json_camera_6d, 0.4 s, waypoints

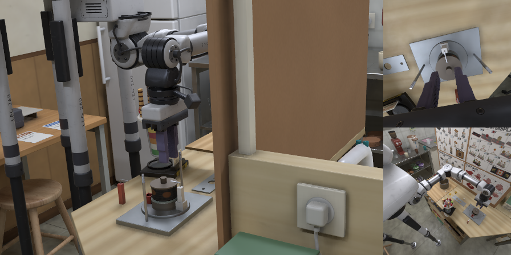R -50 60 1209, 6 95 29, -51 28 -82, 26. Base. Camera 551, -6 -95 -29
{"arm": {"position": [-0.050, 0.060, 1.209], "rotation": [0.861, 0.101, -0.499, -0.506, 0.280, -0.816], "gripper": 0.026}, "base": [0.000, 0.000, 0.000]}

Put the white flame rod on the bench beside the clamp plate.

{"arm": {"position": [-0.028, 0.088, 1.206], "rotation": [0.856, 0.104, -0.506, -0.514, 0.279, -0.811], "gripper": 0.026}, "base": [0.000, 0.000, 0.000]}
